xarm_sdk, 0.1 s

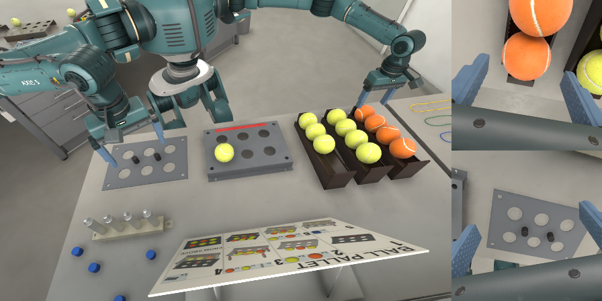R 399 -318 239, 0 0 -100, 0 -100 0, 110. L 572 446 102, -1 0 -100, -46 -89 0, 80. Base. Camera 791 -307 626, -53 31 -79, 57 82 -6
right.set_servo_cartesian([399.3, -318.3, 239.2, -180.0, 0.0, 0.0])
right.set_gripper_position(850)
left.set_servo_cartesian([572.2, 446.1, 101.7, 179.8, 0.2, -27.2])
left.set_gripper_position(620)
base.move(0.0, 0.0, 0.0)

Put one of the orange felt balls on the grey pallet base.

right.set_servo_cartesian([399.2, -318.4, 239.0, -180.0, 0.0, 0.0])
left.set_servo_cartesian([572.2, 445.7, 102.1, 180.0, 0.2, -27.2])
base.move(-0.1, 0.1, 0.0)
